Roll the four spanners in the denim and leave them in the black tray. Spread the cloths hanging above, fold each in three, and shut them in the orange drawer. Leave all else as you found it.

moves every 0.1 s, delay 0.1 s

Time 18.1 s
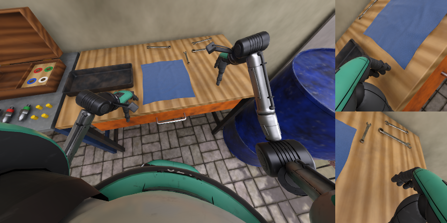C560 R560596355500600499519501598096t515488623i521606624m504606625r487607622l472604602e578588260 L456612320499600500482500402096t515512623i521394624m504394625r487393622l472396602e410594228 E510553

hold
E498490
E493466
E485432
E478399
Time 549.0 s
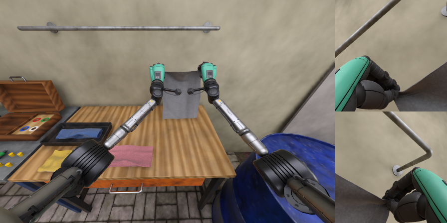C538 R550551415500524597500403524000t514549621i523552626m504553626r487547621l473549609e577580285 L492551416500524597500597476000t515456624i522448626m504455625r487453621l472451610e446577292 E500534

hold
hold
hold
hold
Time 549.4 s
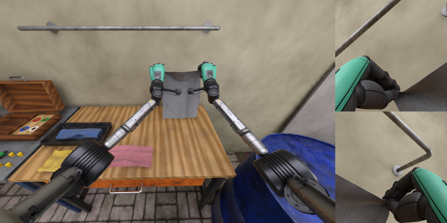C538 R550551415500524597500403524000t514549621i523552626m504553626r487547621l473549609e577580285 L492551416500524597500597476000t515456624i522448626m504455625r487453621l472451610e446577292 E500534

hold
hold
R500503499499500500500 L500503499499500500500
R501507499 L500507499
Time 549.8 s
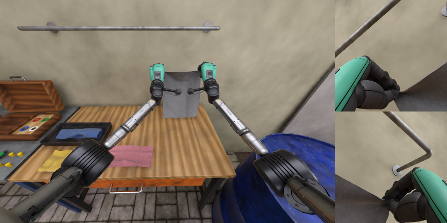C538 R550551415500524597500403524000t514549621i523552626m504553626r487547621l473549609e577580285 L492551416500524597500597476000t515456624i522448626m504455625r487453621l472451610e446577292 E500534

R501511497499500500500 L500511497499500500500
R501513496499500500500 L500513496499500500500
R500513493498500500500 L501512493498500500500
R500511490498500500500 L501510491498500500500
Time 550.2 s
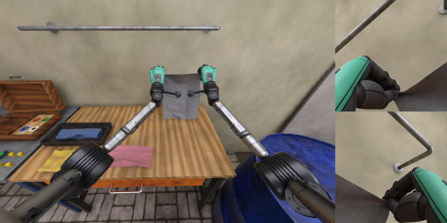C538 R551556414500525597500403525000t514549621i523552626m504553626r487547621l473549609e577581283 L492556415500525597500597475000t515456624i522448626m504455625r487453621l472451610e446579291 E500534

R500509486498500500500 L500509486497500500500
R501507483497500500500e512508488 L500507483
R501507482497500500500e514507487 L500506481498500500500
R500507482497500500500e513506487 L500506481497500500500e487510491
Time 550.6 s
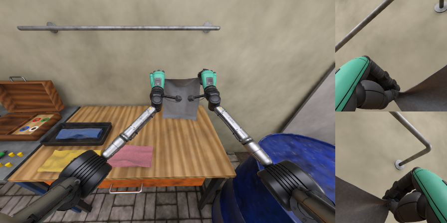C538 R551560409500529596500404529000t514549621i523552626m504553626r487547621l473549609e580585279 L493560409501529596500596471000t515456624i522448626m504455625r487453621l472451610e444584287 E500534

R500508483497500500500e512505487 L500507483497500500500e484505494
R500508484497500500500t505522488e512504488 L500509484497500500500e487505494
R500509484497500500500e512503489 L500510485496500500500
R500509485497500500500 L500510485496500500500
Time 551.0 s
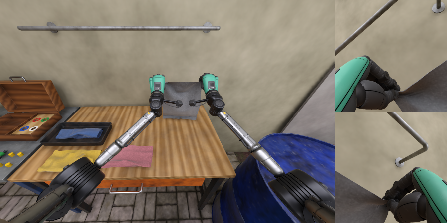C538 R551563402500533594500406533000t514549621i523552626m504553626r487547621l473549609e586587273 L492563402500533595500595467000t515456624i522448626m504455625r487453621l472451610e438588284 E500534

R501510485497500500500 L500509485497500500500
R501510485496500500500 L500510485497500500500e491505493
R500511485496500500500 L500511485496500500500e490504494
R500511486497500500500 L500511486496500500500
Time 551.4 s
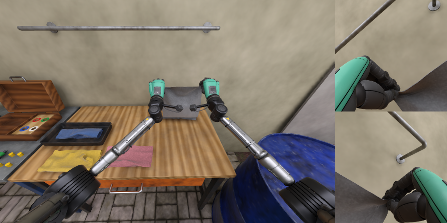C538 R551568395500538593500407538000t514549621i523552626m504553626r487547621l473549609e590588269 L492568396501537593500593463000t515456624i522448626m504455625r487453621l472451610e435591280 E500534

R500512486497500500500 L500512486496500500500
R501512487496501500500 L500511487497500500500
R500512488496500500500 L500511488497500500500
R500511489497500500500 L500511489497500500500
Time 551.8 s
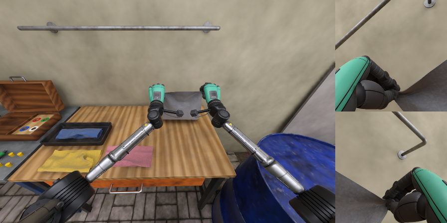C538 R551573390501542591500409542000t514549621i523552626m504553626r487547621l473549609e594589264 L492573390500542591500591458000t515456624i522448626m504455625r487453621l472451610e432594277 E500534

R500508491498500500500 L500509491497500500500
R500506494498500500500 L500506493
R500503497 L500503497499500500500
R500501499
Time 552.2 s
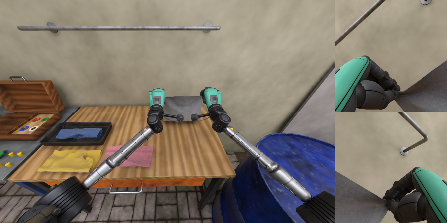C538 R551577386500545589500411545000t514549621i523552626m504553626r487547621l473549609e595590261 L492577386501545589500589455000t515456624i522448626m504455625r487453621l472451610e431595274 E500534

hold
hold
hold
hold
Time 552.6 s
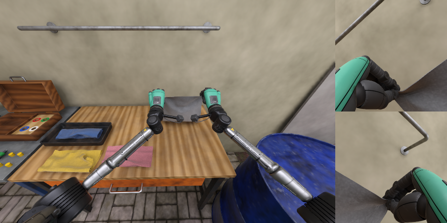C538 R551577386500546589500411546000t514549621i523552626m504553626r487547621l473549609e596590261 L492577386500546589500589454000t515456624i522448626m504455625r487453621l472451610e431596274 E500534

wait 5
R500503496499500500500 L500503496499500500500
R500507492498500500500 L500507492498500500500
R500511487497500500500 L500511487497500500500
R500513485496500500500 L500512485496500500500
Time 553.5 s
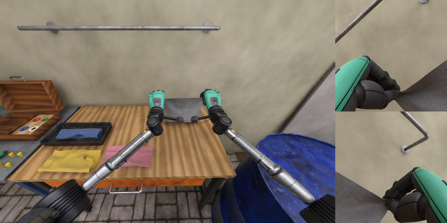C538 R551579383500547588500412547000t514549621i523552626m504553626r487547621l473549609e596590260 L492579384501547588500588453000t515456624i522448626m504455625r487453621l472451610e431596273 E500534

R501516482495500500500 L500515483495500500500
R501518481495500500500e511497487 L500517481494500500500
R501519480494500500500 L500518480494499500500
R501518480494501500500 L500518480495500500500e493505489
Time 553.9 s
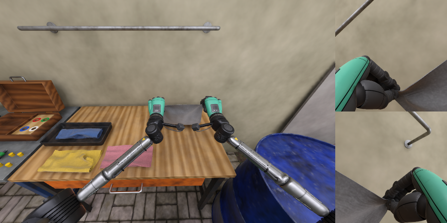C538 R551586376500553585500415553000t514549621i523552626m504553626r487547621l473549609e600590254 L492586376501554584500584446000t515456624i522448626m504455625r487453621l472451610e429599268 E500534

R500518480494500500500 L500518480495500500500
R500518480494500500500 L499518481494500500500
R501518480495500500500 L500517481494500500500
R501519480495500500500 L500518480494500500500
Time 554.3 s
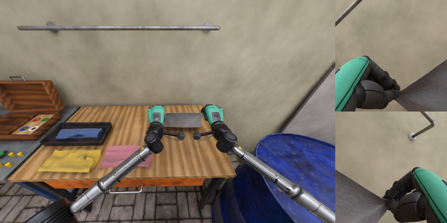C538 R551594367500560580500420560000t514549621i523552626m504553626r487547621l473549609e604589249 L492594368501560580500580440000t515456624i522448626m504455625r487453621l472451610e426601263 E500534

R501519480494500500500 L500519480494500501500
R500518480494500500500 L500518480494500500500
R500518480494500500500 L501518481495500500500
R500518480494500499500e508494490 L500518480494499500500e495502489
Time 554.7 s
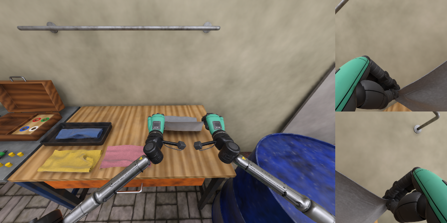C538 R551602359500566575501425566000t514549621i523552626m504553626r487547621l473549609e606588243 L492602359501567575500575433000t515456624i522448626m504455625r487453621l472451610e424603257 E500534

R501519480494500499500e507494490 L500518480494500500500
R501519480494500500500e506495490 L500518480494500500500
R500519480494500500500e505497489 L500519480494500500500
R500518480494500500500e505496490 L500518480494500500500
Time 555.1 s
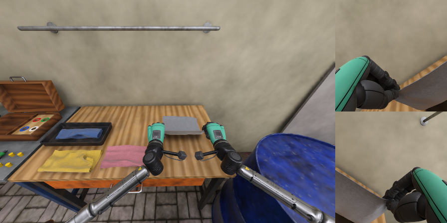C538 R551611350500572569500431572000t514549621i523552626m504553626r487547621l473549609e609586238 L492610351500573569500569427000t515456624i522448626m504455625r487453621l472451610e422604252 E500534

R501518480494501500500e505496490 L500518480494500500500
R501519480494500500500e505496491 L500518480495500500500
R500519480494500500500e505496491 L500519480494500500500
R500519480494500500500 L500519480494500500500
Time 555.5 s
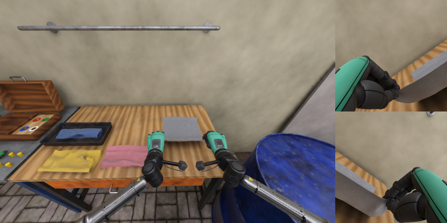C538 R551619341500578563500437578000t514549621i523552626m504553626r487547621l473549609e611585234 L492618342500578563500563422000t515455624i522447626m504455625r487453621l472451610e420605246 E500534

R501518480494500500500 L500518481494500500500
R501519481494500500500 L500519481494500501500
R500520481495500500500 L500519481494500501500
R500520481495500500500 L500519481495500500500
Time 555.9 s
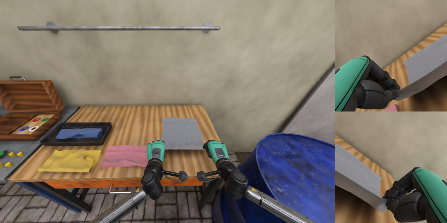C538 R551627333500583556501444583000t514549621i523552626m504553626r487547621l473549609e612583230 L492626334500583556499556417000t515455624i522447626m504455625r487453621l472451610e419606241 E500534

R501518483495500499500 L500518482495500500500
R501516485495500499500 L500516485495500500500
R500513487496500500500 L500513488496500500500
R500510491497500500500 L500510491497500500500
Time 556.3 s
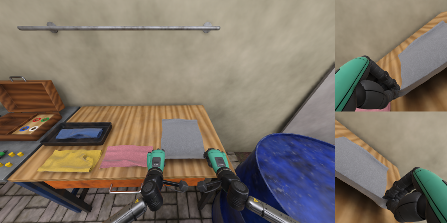C538 R551634326501586550500450586000t514549621i523552626m504553626r487547621l473549609e613583227 L492633327500587550499550413000t515455624i522447626m504455625r487453621l472451610e418606237 E500534

R500505495498500500500 L500506495
hold
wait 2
R501501499 L500501499
R501503498499500500500 L500502498499499500500
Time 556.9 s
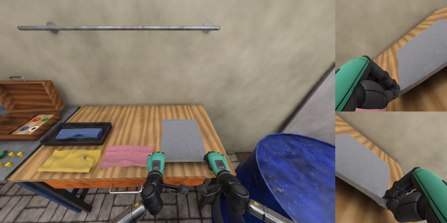C538 R551636324500587549500451587000t514549621i523552626m504553626r487547621l473549609e613583226 L492636325500587548499548413000t515455624i522447626m504455625r487453621l472451610e418607235 E500534

R500506497498500500500 L500505497498499500500
R500507496497500500500 L499506496497500500500
R500508495497500500500 L499508495497500500500
R500508494497500500500e501498502 L499508495497500500500
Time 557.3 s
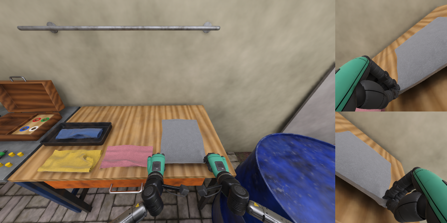C538 R551638323500589546500454589000t514550621i523552626m504553626r487547621l473549609e613583225 L492638324500589546500546411000t515455624i523447626m504455625r487453621l472451610e418607234 E500534

R500508494496500500500 L500508495497500500500
R501507495496500500500 L500507495497500500500
R501506496 L500506496497500500500
R500504497498500500500 L500504497
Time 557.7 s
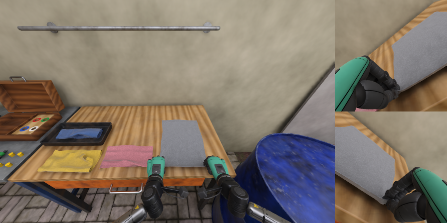C538 R551642320500591542500458591000t514550621i523552626m504553626r487547621l473549609e613582226 L492641322500590543500543410000t515455624i523447626m504455625r487453621l472451610e418607233 E500534

L500502498499500500500
hold
hold
hold
R500499500t504518490i496483492m501490495r500501500l500501500 L500498501t504472485i497520491m501506496r500499501l500499500
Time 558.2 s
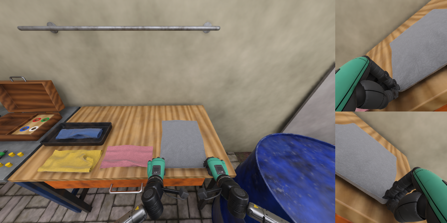C538 R551643320500591540500460591000t514550621i523552626m504553626r487547621l473549609e613582226 L492642321500591541500541409000t515455624i523447626m504455625r487453621l472451610e419607233 E500534

R500498500t503507497i497491496m500495497r500504500l499504500 Lt502483493i497513495m501501498r500498501l500498500e498499504
Rt501489503i498503499m500505499r500512501l499510500 L499497500t500502499i499499499m500492501r500493500l500493500
R501498500t501488504i500504500m500502499r500508500l500508500 Lt500503501i500501499m500494501r500496500l500495500
R501498498t502480505i498509500m500508500r500510500l500508500 L499498498t500511501i500496499m500488502r500492500l500493500
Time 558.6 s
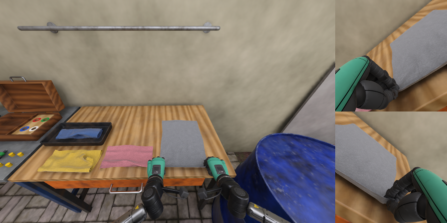C538 R551643320500591540500460591000t513546621i522555626m504556625r487555622l472556609e613582226 L492642321500591541500541409000t515454623i521445627m504452624r487448622l472446610e418607234 E500534

R500497496t502488502i499505499m500503500r500503500l500504500 L500498497t499509502i500501498m500491501r500497500l500498500
R499498495t500491500i499507499m500507500r500507500l500507500 L501498495t500512500i500495498m501490500r500493500l500494500
R500498495t500499500i500501500m500501500r500502500l500503500 L500499494t500503500i500498500m500498500r500498500l500497500
R500499495t499496500i500505501m500506500r500506500l500507500 L500499494t500505500i500493501m500495500r500493500l500494500
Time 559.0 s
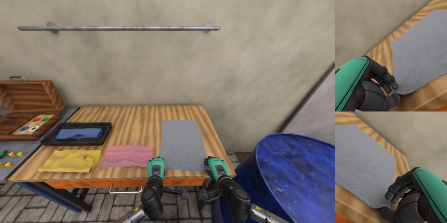C538 R551642318500592540500460592017t515530624i521563625m504562625r487562622l472564609e614581225 L492641319500591541500541409011t515467625i521442624m504440625r487442622l472440610e418606233 E500534

R500498494t500498500i500503500m500503500r500503500l500504500 L500498494t500502500i500496501m500498500r500496500l500495500
R500497495t500493500i500507500m500507500r500507500l500508500 L501497495t500507500i500492500m500492500r500491500l501493500
R500495496t500499500i500501500m500501500r500502500l500501500 L500495496t500501500i500499500m500499500r500498500l500498500
R500492498t500495500i500505500m500506500r500506500l500505500 L500492498t500505500i500495500m500495500r500495500l500494500
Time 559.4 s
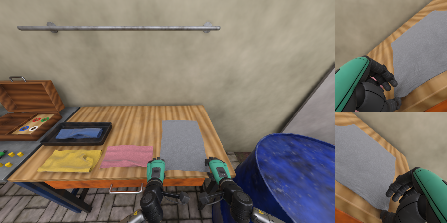C538 R551641316500591540500460591027t515526625i521568625m504568625r487568622l472571609e615580224 L492640317500591541500541409022t515471625i521435625m504434625r487434622l473433610e417606232 E500534

R500490499t500498500i500502500m500502500r500502500l501501500 L500490499t500502500i500498500m500499500r500499500l500497500
R500488500t500494500i500506500m500506500r500506500l501506500 L500488500t500507500i500493500m500493500r500493500l500492500
R500489500 L500489500t500507500i500493500m500493500r500493500l500493500
R500493500 L500492500
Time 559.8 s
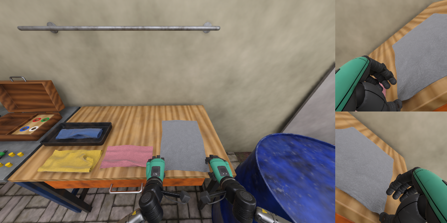C538 R551637316500591540500460591036t515521625i521572625m504573625r487573622l473575609e616578225 L492636317500591541500541409032t515476625i521430626m504430626r487429622l473427610e417606232 E500534

R500497500
hold
hold
R500498507499501500500t500498500i500502500m500502500r500501500l500502500 L500498507499500500500t500502500i500499500m500499500r501498500l500499500
R500497514498501500500t500492500i500507500m500507500r500507500l500507500 L501497514497500500500t500508500i500493500m500493500r501493500l500493500
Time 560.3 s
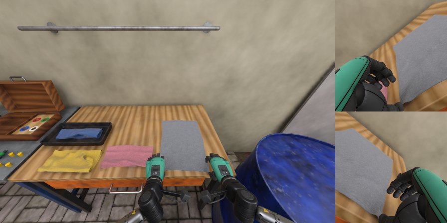C538 R551635315500592540500460592040t515520625i521574625m504574625r487575622l473577609e617577225 L492635317500591541500541409039t515480625i521426626m504426626r487425622l473423610e417606232 E500534

R501495522497500500500t500490500i500510500m500509500r500509500l500509500 L501495521496500500500t500510500i500490500m500490500r500490500l500490499
R501495526496500500500 L501495526495500500500e508501522
R500493530495500500500l500503500 L501494531495500500500e509500526
R500494533494500500500i500501500 L501495533494500499500l500499500e512500528
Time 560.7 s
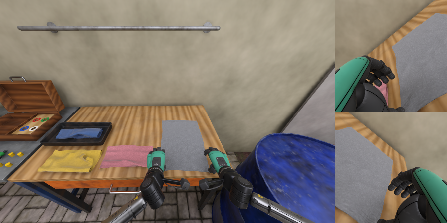C538 R551634323500593536501464593058t515510625i521583625m504583625r487584622l473586609e615579230 L492633324500593536500536407058t515489625i521417626m504417626r487416622l473414609e420607238 E500534

R500495534494500500500 L502496534493500499500e514499528
R500497534494500500500 L502497535494500500500
R500498534494500500500 L502498535494500500500
R500499535494500500500 L502500534494500500500
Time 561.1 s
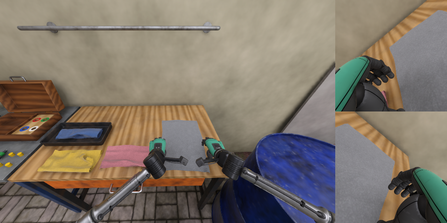C538 R551633337500596528501472596060t515509625i521584625m504584625r487584622l473587610e612583240 L493632338500596527500527404060t515491625i521416626m504416626r487415622l473413609e426606250 E500534

R500499535495500500500 L502500535495500500500
R500500535495500500500e486502528 L502500536495500500500
R501501534495500500500e485501529 L502501536495500500500e511487531
R501501534495500500500e484501528 L502502535495500499500e506482535
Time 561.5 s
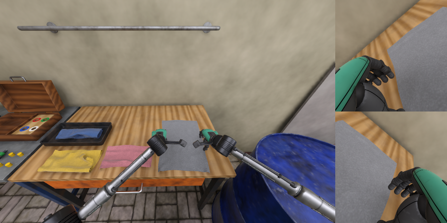C538 R552633351500598519500481598060t515509625i521584625m504584625r487584622l473587610e606586252 L494632353500598519500519402060t515491625i521416626m504416626r487415622l473413609e433604261 E500534

R500502533495500500500e482501527 L502503534495500499500e508482532
R500502533495500500500e481499528 L502502534494500500500
R501503531495501500500 L502503532494500500500
R501505529495501500500 L501505530495500500500
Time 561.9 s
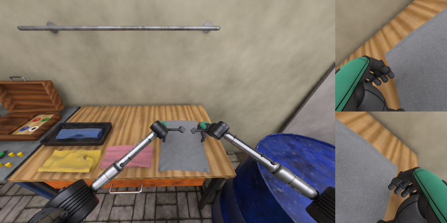C538 R552634365500599511500489599060t515509625i521584625m504584625r487584622l473587610e598586264 L496633367500599510500510401060t515491625i521416626m504416626r487415622l473413609e438596274 E500534

R501509526495500500500 L501510527496500500500
R500513523495500499500 L501514523496500500500
R500513518496500499500 L501514518496500500500
R500511513497500500500 L500511513497500500500
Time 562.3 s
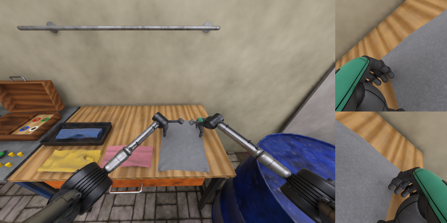C538 R552638376500600503501497600060t515509625i521584625m504584625r487584622l473587610e589584274 L496637378500600502500502400060t515491625i521416626m504416626r487415622l473413609e446589283 E500534

R501506506 L500506506
hold
hold
hold
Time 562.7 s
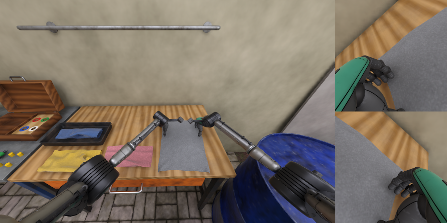C538 R552641379500600499501501600060t515509625i521584625m504584625r487584622l473587610e586584277 L496640381500600499500499400060t515491625i521416626m504416626r487415622l473413609e450586285 E500534

R500502500 L500502500
R500504501 L500504501
R500505500 L501504500
R500504500 L500504500
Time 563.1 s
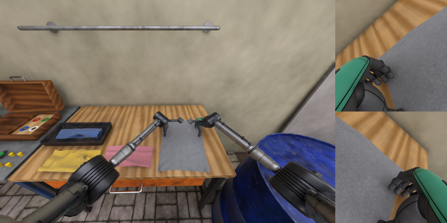C538 R553642379500600500501500600060t515509625i521584625m504584625r487584622l473587610e585584277 L496641381500600500500500400060t515491625i521416626m504416626r487415622l473413609e450586285 E500534

R500504499 L500504499
R500504499 L500504500
hold
hold
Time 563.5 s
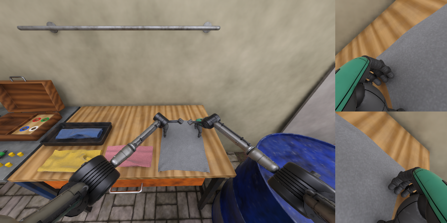C538 R552644379500600500501500600060t515509625i521584625m504584625r487584622l473587610e585584277 L497643381500600500500500400060t515491625i521416626m504416626r487415622l473413609e451586285 E500534

hold
L500500499
R500501500 L500501499
R500502500 L500502500
R500503500 L500503500
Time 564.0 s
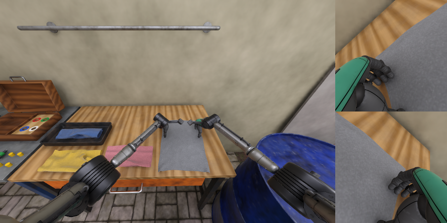C538 R553644379500600500501500600060t515509625i521584625m504584625r487584622l473587610e585584277 L497643381500600500500500400060t515491625i521416626m504416626r487415622l473413609e451586285 E500534

R500504500 L500503500
Rm501501500 L500504499
R500505499 L500503500500500500500
L500503500
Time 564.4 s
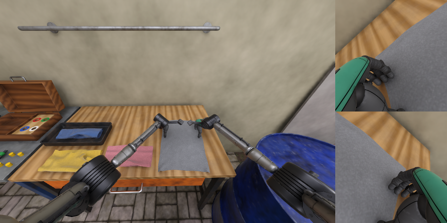C538 R553645380500600500501500600060t515509624i521584625m504584625r487584622l473587610e584585278 L497644382500600500500500400060t515491625i521416626m504416625r487415622l473413609e451586286 E500534

R500504500t501501500m500501500 L500504500
Lt501500500
hold
Rm500501501
hold
Rt501503500i500497500m500498501r500497500l500498500 Lt501498500i500502500m500502500r500503500l500504500
Rt501505500i500495500m500495500r500495500l500496500 Lt500495500i500505500m500505500r500505500l500506500
Ri500495500r500495500 L500503500r500505500l500505500
Rt500505500i500495500m500495500r500495500l500497500 Li500505500m500505500r500505500l500505500
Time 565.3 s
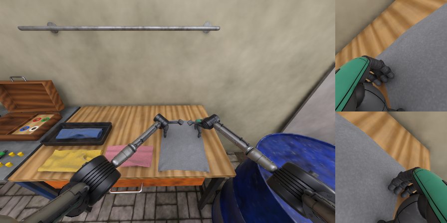C538 R552645380500600500501500600057t515510624i521582625m504582625r487582622l473584610e584585278 L497644382500600501500501400058t515490624i521417626m504417625r487418622l473417609e451586286 E500534

Ri500495500m500495500r500495500l500497500 Lt501496500i500505500m500505500r500505500l500505500
Rt501505500i500495500m500495500r500495500l500497500 Lt501496500i500505500r500505500l500505500
Rt501505500i500495500m500495500r500495500l500497500 Lt500496500i500505500m500505500r500505500l500505500
Rt501505500i500495500m500495500r500495500l500497500 L499504500t500495500i500505500m500504500r500505500l500505500
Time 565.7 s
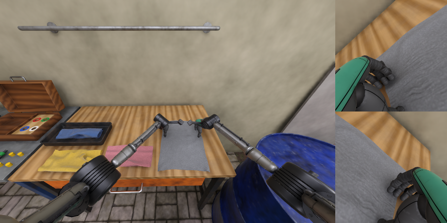C538 R552645379500600500501500600049t514512624i521576626m504576625r487575622l473580610e584585278 L497644382500600501500501400048t515486624i521422626m504423625r487424622l473424609e451586286 E500534

Rt500505500i500495500m500495500r500495500l500497500 Lt500495500i500506500m500504500r500505500l500505500
Rt500505500i500495500m500495500r500495500l500497500 Lt500495500i500506500m500504500r500506500l500505500
Rt500506500i500494500m500496500r500495500l500497500 Lt500495500i500506500m500504501r500506500l500505500
Ri500494500m500495500r500495500l500497500 Lt500495500i500506500m500504501r500506500l500505500
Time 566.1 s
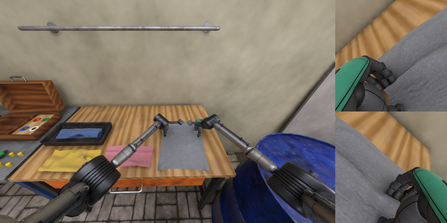C538 R552645380500600500501500600040t514515624i521570626m504570625r487569622l473576610e584585278 L497644382500600501500501400039t515482625i521428626m504428625r487431622l473430609e451586286 E500534

Rt501506500i500494500m500496500r500495500l500496500 Lt500494500i500506500m500505500r500506500l500505500
Rt501506500i500494500m500496500r500495500l500496500 L500504499t500494500i500506500m500505500r500506500l500505500
Rt501506500i500494500m500496500r500495500l500496500 Lt501494500i500507500m500505500r500506500l500504500
Rt500506500i500494500m500496500r500495500l500495500 Lt501494500i500507500m500505500r500506500l500504500
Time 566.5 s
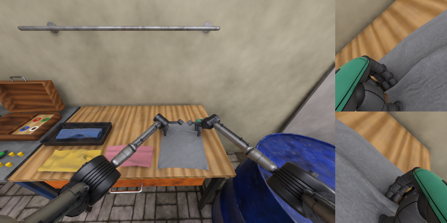C538 R552645380500600500501500600029t515520624i521563626m504565625r487562622l472572610e584585278 L497644382500600501500501400027t514477625i521435626m504434625r487439622l473436609e451586286 E500534

Rt500506500i500493500m500495500r500494500l500495500 L499503500t501493500i500507500m500505500r500506500l500504500
Rt500507499i500493499m500495500r500494500l500494500 Lt500493500i500507500m500505500r500506500l500505500
Rt500507500i500493499m500495500r500494500l500494500 L499504500t500494500i500508499m500505500r500506500l500505500
R501504499t500506500i500494499m500495500r500494500l500494500 Lt500494500i500508499m500505500r500506500l500505500
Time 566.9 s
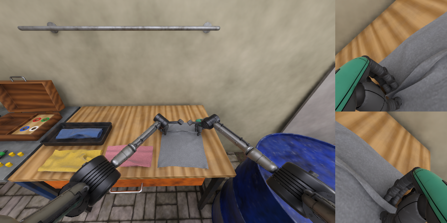C538 R552645380500600500501500600016t515526624i521555626m504559625r487555622l472565610e584585278 L497644382500600501500501400013t515469625i521442626m504441625r487446622l473442609e451586285 E500534

Rt500506500i500495500m500495500r500494500l500494500 Lt500493500i500507499m500505500r500505499l500505500
Rt500507500i500495499m500495500l500494500 Lt500492499i499507498m500505500l500505500
Rt500508500m500495500l500494500 Lt500496499i499505499m500506500l500504500
Rt500503499m500495500l501494499 L500504500i499504499m500507499l500503500
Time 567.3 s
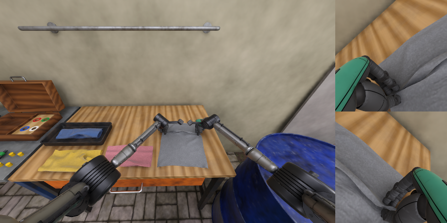C538 R552645379500600500501500600006t515530625i521550625m504553625r487548622l472557610e584585278 L497644382500600501500501400005t515466626i522447626m504446626r487453621l473448609e451586286 E500534

Rt501507499i500499500m500499500l501494499 Lt501488497i499507498m500503498
Rt502519494i499493497m500496497 Lt502474491i499512495m501505496
Rt503532488i498487494m501493496 Lt504462484i498519492m501508495
Rt504537483i498483492m501490495r500499500 Lt505460481i498521490m501510495
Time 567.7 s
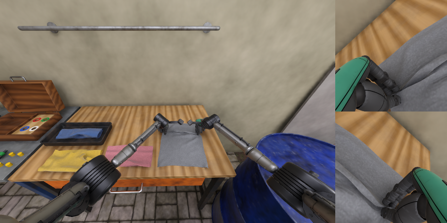C538 R552645379500600500501500600001t516533625i521547625m504551625r487548622l473550609e584585278 L497644382500600500500500400004t515466626i521448626m504447626r487453621l473451609e451586286 E500534

L499503500
hold
Rt504537482i498482491m500491495 Lm500511494
hold
